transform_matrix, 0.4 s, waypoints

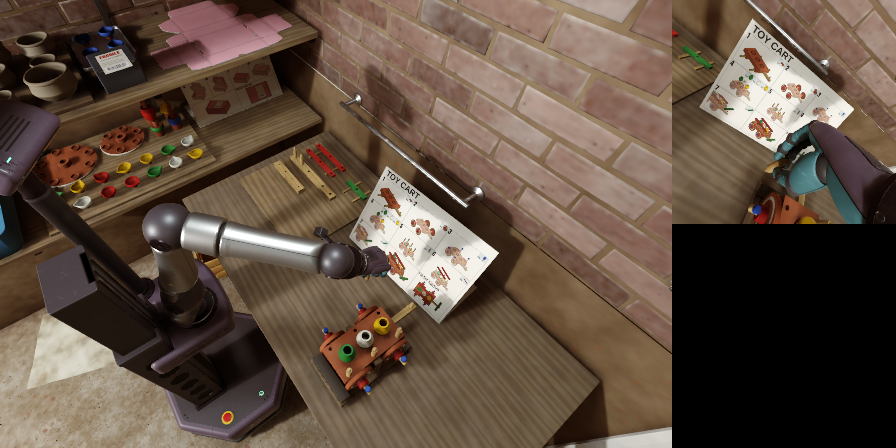R 501 -288 1015, 2 0 -100, 100 1 2, 5, tips 16 35 124, 24 57 125, 6 53 125, -11 43 56, -22 41 51. Base. Camera 169 -610 1865, 34 48 -81, 81 -58 -1
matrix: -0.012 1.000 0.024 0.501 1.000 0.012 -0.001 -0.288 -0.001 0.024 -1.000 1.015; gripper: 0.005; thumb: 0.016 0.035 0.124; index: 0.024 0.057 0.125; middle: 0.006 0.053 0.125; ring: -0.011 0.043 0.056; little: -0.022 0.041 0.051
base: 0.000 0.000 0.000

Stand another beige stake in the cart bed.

matrix: -0.002 1.000 0.002 0.478 1.000 0.002 -0.003 -0.371 -0.003 0.002 -1.000 1.013; gripper: 0.000; thumb: 0.016 0.045 0.121; index: 0.023 0.050 0.123; middle: 0.006 0.050 0.123; ring: -0.010 0.042 0.056
base: 0.000 -0.001 0.000
